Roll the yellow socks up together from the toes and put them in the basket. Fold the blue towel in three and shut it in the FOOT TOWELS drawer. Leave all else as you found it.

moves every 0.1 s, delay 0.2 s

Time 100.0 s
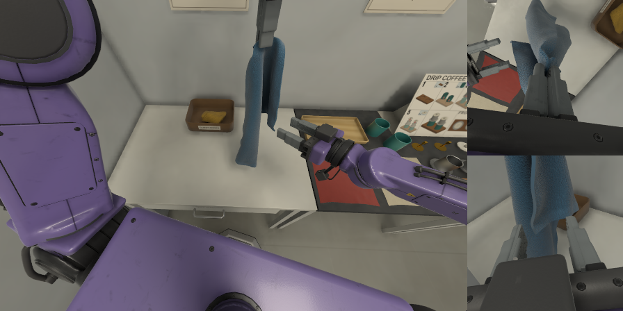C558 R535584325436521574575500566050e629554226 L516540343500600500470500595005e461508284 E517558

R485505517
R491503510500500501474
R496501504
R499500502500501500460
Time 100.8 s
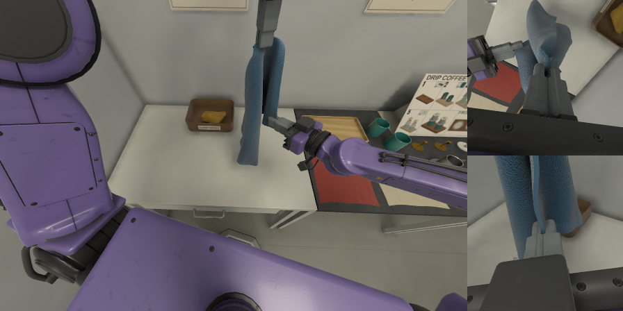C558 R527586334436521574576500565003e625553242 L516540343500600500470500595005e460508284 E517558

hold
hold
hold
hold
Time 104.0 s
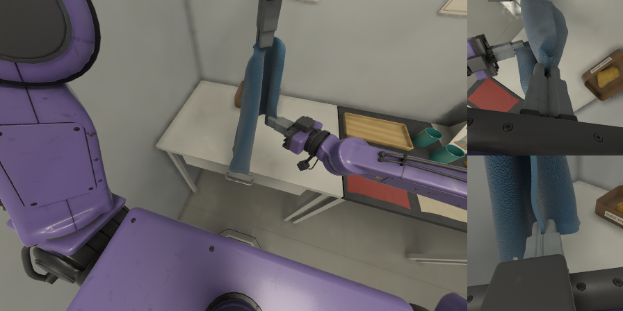C558 R527586334436521574576500565003e625553242 L516540343500600500470500595005e460508284 E517558

hold
hold
hold
hold
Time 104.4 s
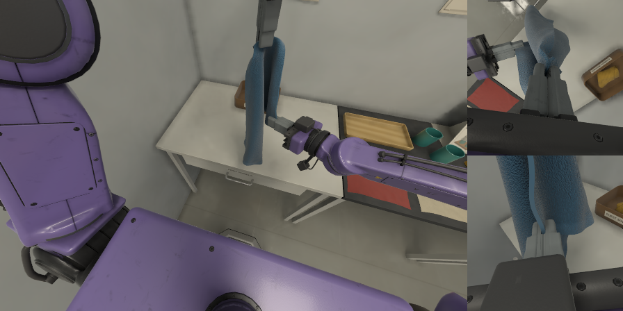C558 R527586334436521574576500565003e625553242 L516540343500600500470500595005e460508284 E517558

hold
hold
R514499514497490496500 L494506519503507492500
R528498527494479492500 L488512538507514484500
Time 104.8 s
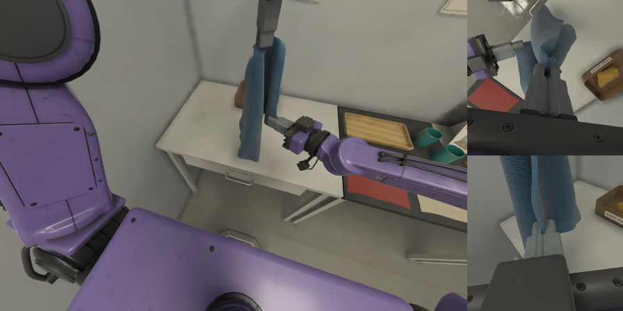C558 R527586334436521574576500565003e625553242 L516540343500600500470500595005e460508284 E517558

R537494536491477486500 L483516550509518480500
R536489535491482480500 L483516551510517481500
R532483531492490472500 L485513545510516484500
R529478527494496467500 L487511538511515487500
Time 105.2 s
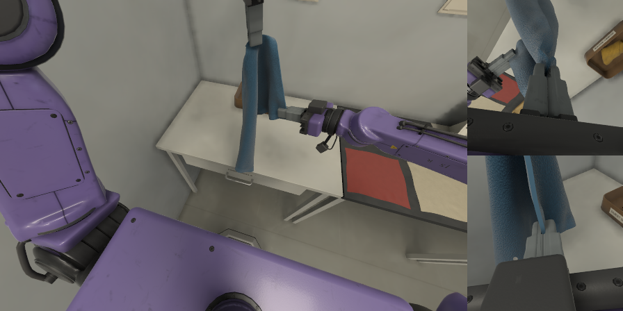C558 R537585344425534557560498580003e623549243 L512544356519598506486497599005e451508288 E517558

R527474525496500464500 L489509533511514490500
R525472526496502464500 L489509533511513491500
R521470530496502464500 L489510535512512494500
R517467533496502464500 L488512537513511497500
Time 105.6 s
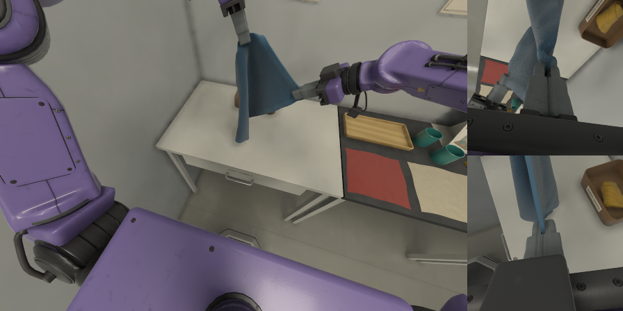C558 R549576354442566549551482584003e609528248 L508549370536592512503486599005e441512295 E517558

R513466534497502464500 L488511537514511499500
R510466533497502464500 L488510535514510500500
R506469531497502466500 L489509532513509500500
R503471530497502468500 L489508530513509500500
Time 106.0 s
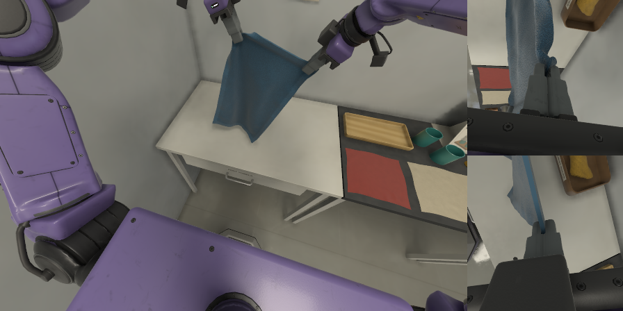C558 R555564366478586545541466585003e585516257 L504553383543588521517470594005e437516300 E517558

R502479524498501476500 L491507524510507501500
R501489513499501486500 L494503514
R504497504 L497500505
hold
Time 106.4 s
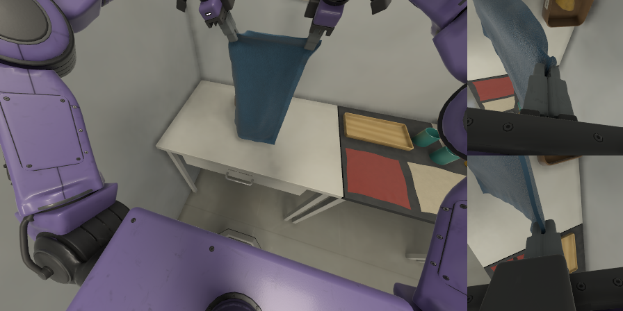C558 R555554376511590542528457586003e562525272 L501557394546584528527457586005e436521305 E517558

R506500498500500499500
hold
hold
hold
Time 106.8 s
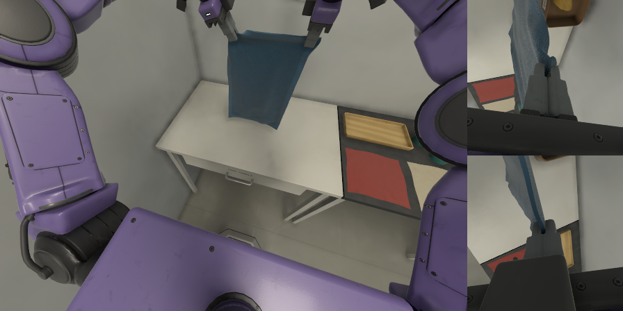C558 R555553377512590542527456586003e560526274 L501556394545584529527456586005e435521306 E517558

hold
hold
hold
R504501499
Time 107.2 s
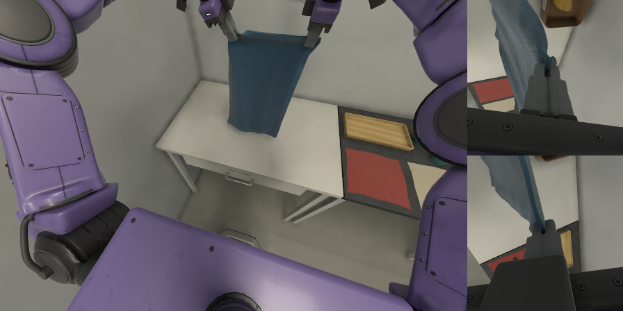C558 R555553377513590542527456586003e561526273 L501556394545584528527457586005e436521305 E517558

hold
hold
hold
hold
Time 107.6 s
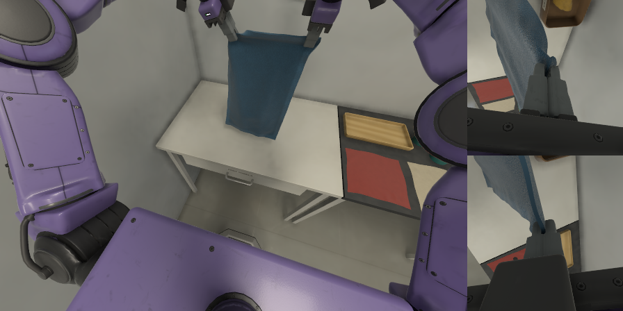C558 R555553377513590542527456586003e561526273 L501556394545584528527457586005e436521306 E517558

hold
hold
hold
hold
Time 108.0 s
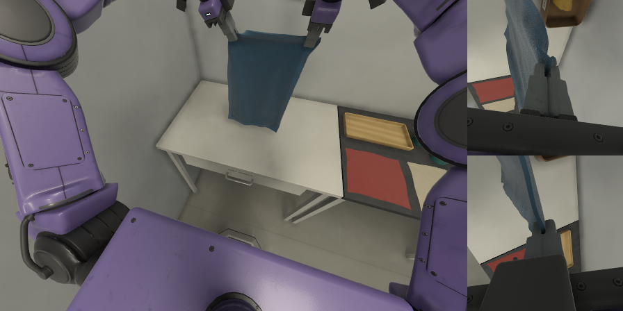C558 R555553377513590542527456586003e561526274 L501556394545584528527456586005e435521306 E517558

hold
hold
hold
hold
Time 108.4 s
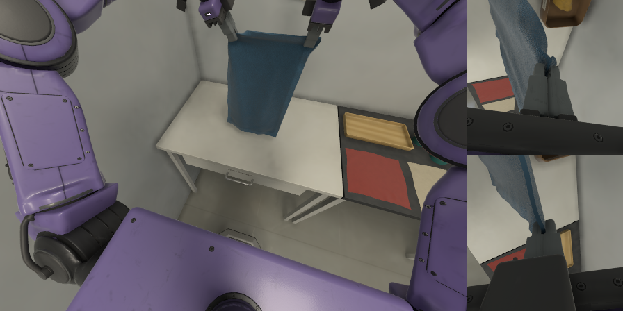C558 R555553377513590542527456586003e561526274 L501556394545584528527457586005e435521306 E517558

hold
hold
hold
hold
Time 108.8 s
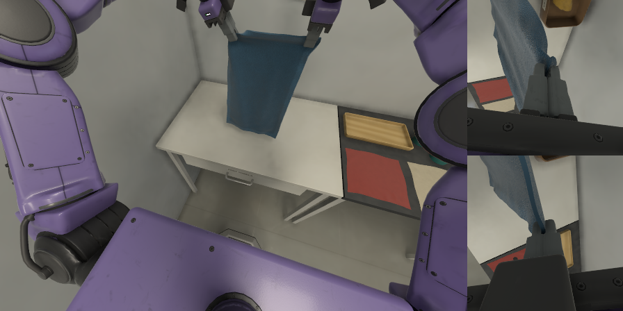C558 R555553377513590542527456586003e561526273 L501556394545584528527457586005e435521306 E517558

hold
hold
hold
hold
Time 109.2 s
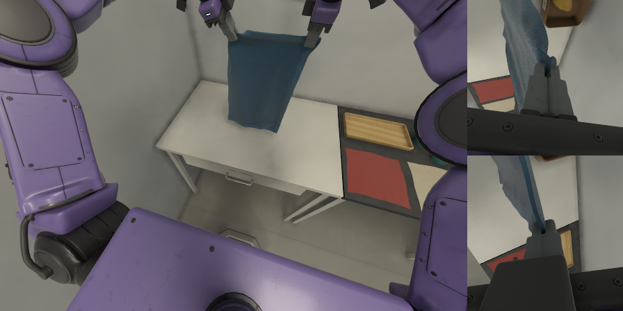C558 R555553377513590542527456586003e561526273 L501556394545584528527457586005e435521306 E517558

hold
hold
hold
hold
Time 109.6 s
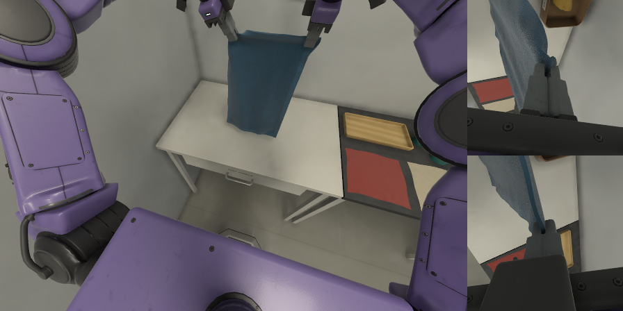C558 R555553377513590542527456586003e561526273 L501556394545584528527457586005e435521306 E517558

hold
hold
hold
hold
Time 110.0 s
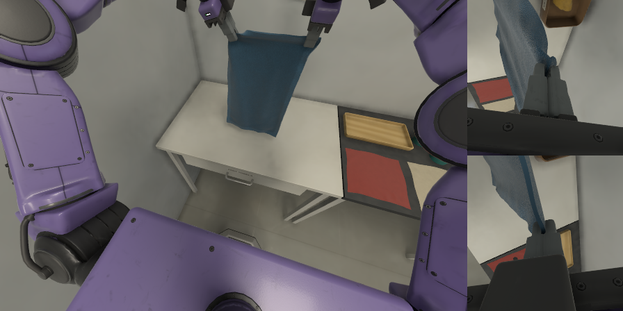C558 R555553377513590542527456586003e561526273 L501556394545584528527457586005e435521306 E517558

hold
hold
hold
hold
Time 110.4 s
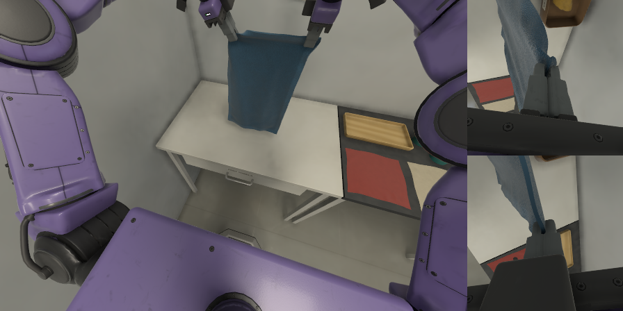C558 R555553377513590542527456586003e561526273 L501556394545584528527457586005e435521306 E517558

hold
hold
hold
hold
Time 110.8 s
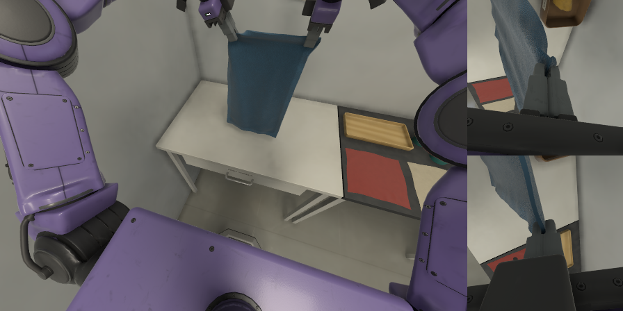C558 R555553377513590542527456586003e561526273 L501556394545584528527457586005e435521306 E517558

hold
hold
hold
hold
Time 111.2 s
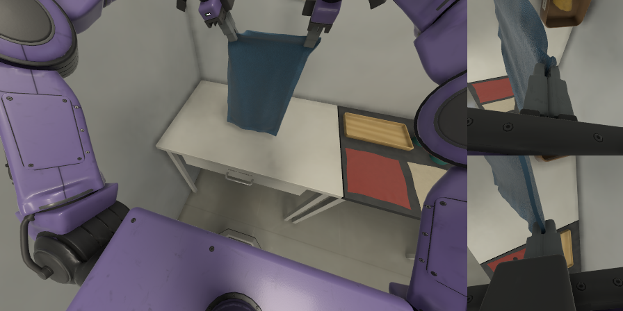C558 R555553377513590542527456586003e561526273 L501556394545584528527457586005e435521306 E517558

hold
hold
hold
hold
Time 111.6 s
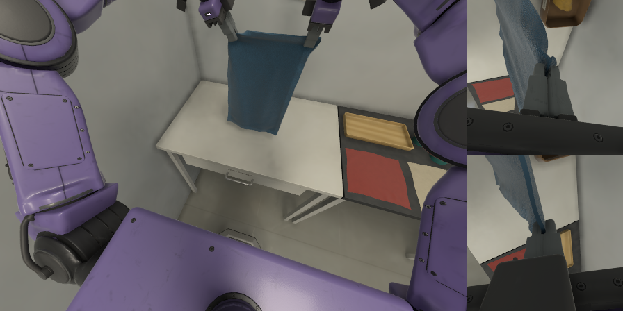C558 R555553377513590542527456586003e561526273 L501556394545584528527457586005e435521306 E517558

hold
hold
hold
hold
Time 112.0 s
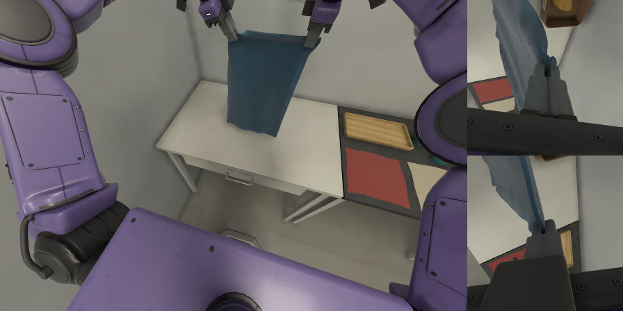C558 R555553377513590542527456586003e561526273 L501556394545584528527457586005e435521306 E517558

hold
hold
hold
hold
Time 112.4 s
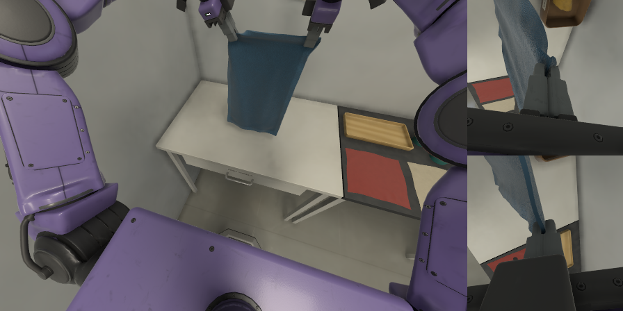C558 R555553377513590542527456586003e561526273 L501556394545584528527457586005e435521306 E517558

R502516493497500500500 L495516494498499501500
R499530486494500501500 L494532487495499502500
R496539479492500501500 L492542479493500503500
R495538475491501501500 L490542475493500504500
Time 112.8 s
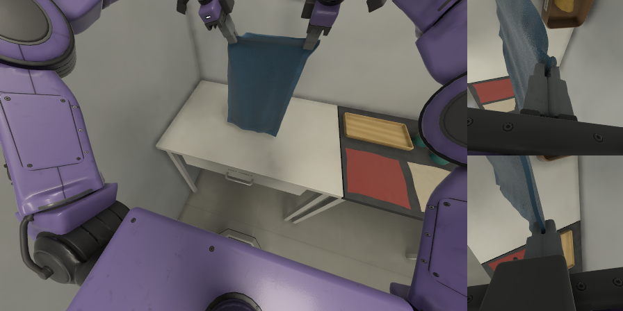C558 R554557376512591540527458587003e561525273 L500560393545585527527458587005e435521305 E517558

R493537468492501501500 L488539468493500504500
R491536461493500501500 L486537461493499503500
R489535454493500502500 L484534455493499503500
R488533450493500502500e510481475 L483533451493500503500
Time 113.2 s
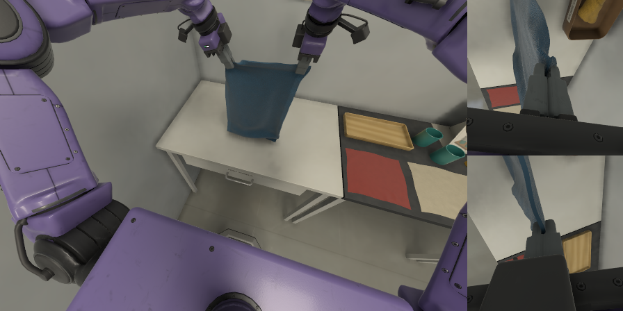C558 R551570366511594532529467590003e563520268 L497575383542588520528466590005e429520303 E517558

R487533449492500502500 L483532450493500503500
R487533449492500502500 L483532451493500503500
R487534449492500502500 L483532451493500503500
R487533449493500502500 L482532451493500503500
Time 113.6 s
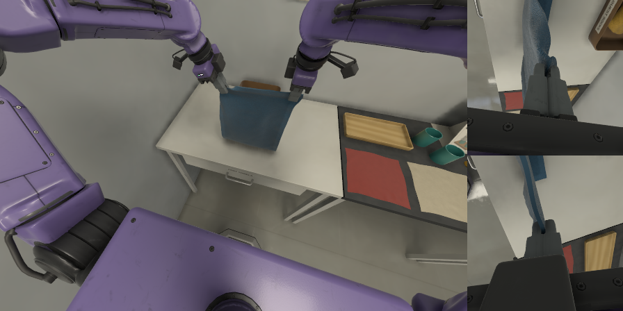C558 R545584347508597523529476592003e566511257 L491589364540591513529475592005e418516294 E517558

R487533448493500502500 L482532450493500503500
R488531451493500501500 L483530453493500503500
R492522466494500501500 L488521468
R497511483 L494510485
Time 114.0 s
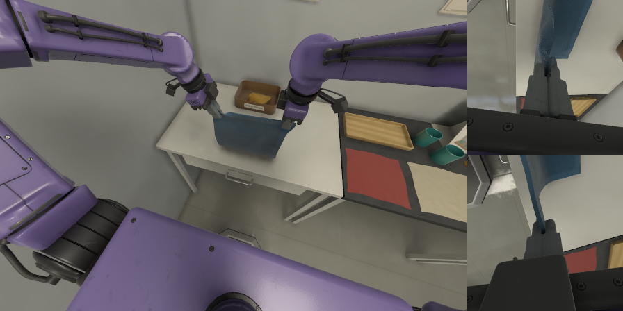C558 R540595329505599516530483594003e567507250 L486601346538592505530482594005e411515288 E517558

L497503497498499502500
hold
hold
hold
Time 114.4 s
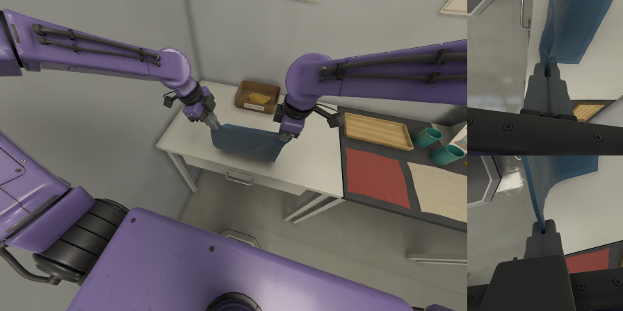C558 R539598325505599513530486594003e567507249 L484603342537593503529485594005e410515287 E517558

hold
hold
hold
Re511503503
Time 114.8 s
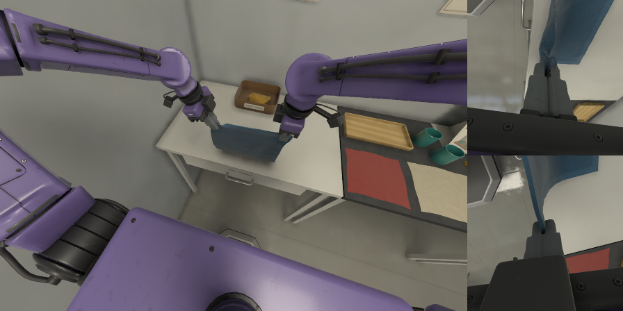C558 R539598325505599513530486594003e567507249 L484603342537593503529485594005e411515287 E517558

Re526508508
Re538514513
R502502498e542519515
Re542524516
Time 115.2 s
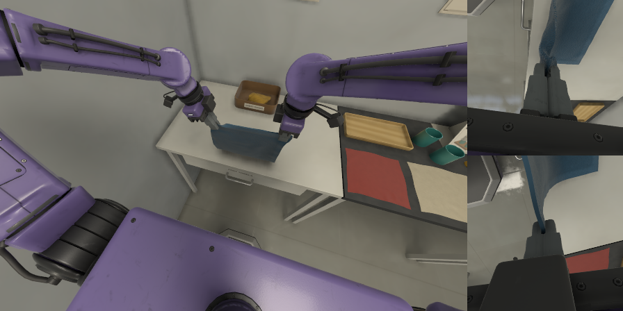C558 R539598325505599513530486594003e571508250 L484603342537593503529485594005e411515287 E517558

R504502506e535526518 L500501507
R508504525500499500500e519526524 L506504525
R513508542e504525529 L513507543499500501500
R516513552e496525531 L516512553
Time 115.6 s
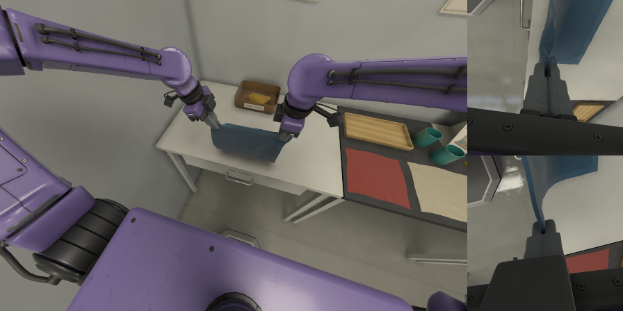C558 R540598329505599513530486594003e586518259 L485603346537593503529485594005e412516290 E517558

R516518554 L517516554
R516523551503499499500 L516521551503499500500
R515527547506499499500 L514525547505499499500
R514531545507499498500 L513530544507500498500
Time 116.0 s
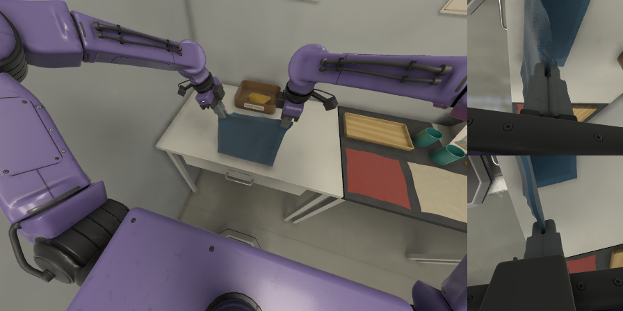C558 R544603345505599513530487595003e584525267 L491608362536593502530486594005e420521300 E517558

R514534545507500498500 L513533543507500498500
R515537546507500498500e491535523 L513535545507499498500
R515537546508500498500e492539522 L512535545507499498500
R515537545508500498500e488542521 L513535544507499498500
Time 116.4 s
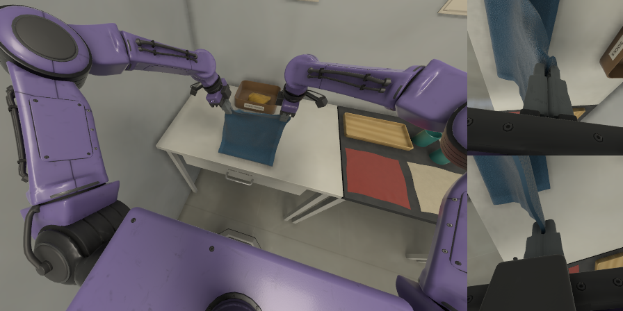C558 R550614363507598520529478593003e580536277 L497619379539592509530478593005e428531313 E517558

R514535543508500498500 L512533542507499499500
R513531538507499498500 L511530537507499499500
R509526527506499498500 L507525526506500498500
R503520506505500499500 L501519507505500498500
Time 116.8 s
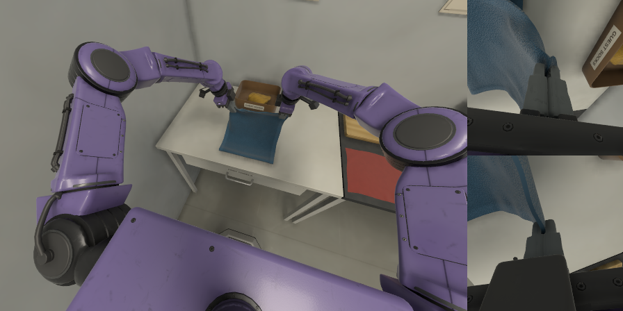C558 R556628381510595529528469591003e573555287 L502633396541590517529470591005e439548323 E517558

R497516486504500499500 L495514488504500499500
R493515469504500499500 L491514472504499499500
R490517461505500498500 L489516465505499499500
R490521459506500498500e504468489 L489518465506500499500
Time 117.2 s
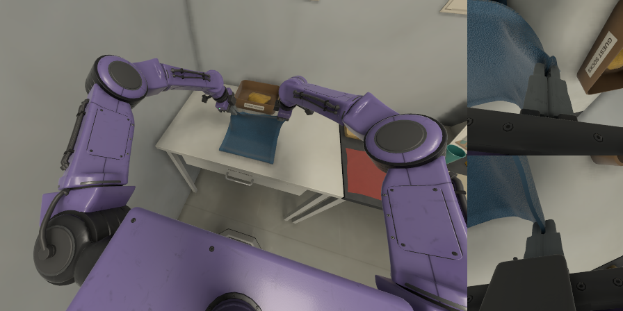C558 R555634381511593534528464589003e573556287 L502640396542588521529465589005e438551323 E517558

R490522461507500498500 L489519468507500498500
R490523463507500498500 L490519471508500498500
R490522464508500498500e475476493 L491518472509500497500
R491522464509500497500e469482495 L491516474510500497500
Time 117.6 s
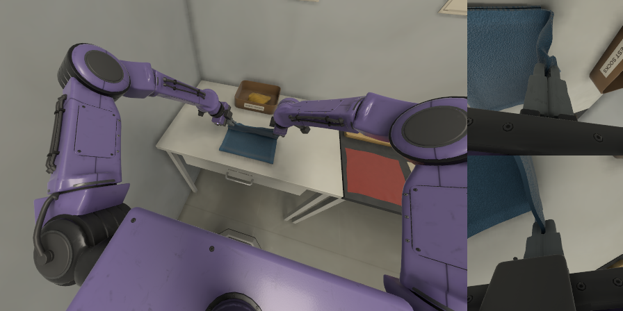C558 R551642368514590542526455586003e574545283 L498647384544585529527457586005e432545321 E517558

R492522465509499498500e476490497 L491516475510499497500
R492522468508500497500e485498500 L492516477509499497500
R493522471507500498500 L492516477508499498500
R494522474507500498500 L493515478507500498500
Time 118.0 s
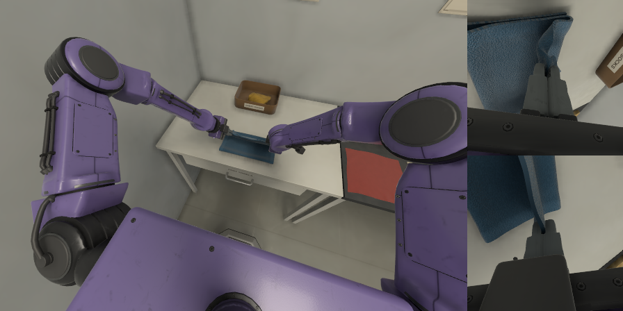C558 R548650354517583554524444579003e564537281 L495653374548578540525444579005e432542320 E517558

R494522475507500498500 L492514479507500498500
R493521476507500498500 L492514480507500498500
R494518479506500498500e504518508 L493512484507499499500
R496511487e506513505 L495507490
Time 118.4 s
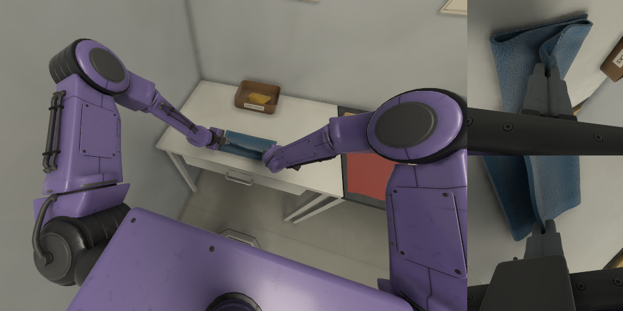C558 R545657346519578560522437574003e562540283 L493658367550573546524437574005e433543320 E517558

hold
R501502498500501500500
R501501498
hold
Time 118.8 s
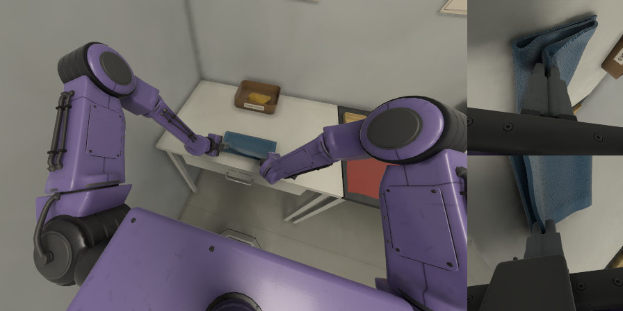C558 R543660342519574564521433571003e563544285 L491660363551571549523434571005e435544321 E517558

R501500497500501500510 L499500499500500499510
R500500495 L500500497500500499508
R498499494500501500517 L501499496500500499517
R497496495 L501496496
